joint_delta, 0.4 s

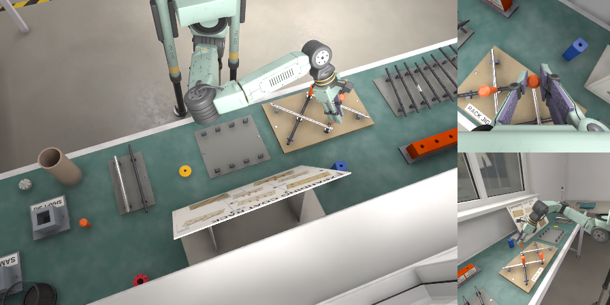R joints 24 106 -68 117 -97 84 59, 647 327 130, 47 34 -82, 61 -79 2, 23. Torso joints 590. Base. Camera 1085 -210 1094, -39 14 -91, 29 96 2

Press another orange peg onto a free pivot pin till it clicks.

R502491487511488491507477 B500500500
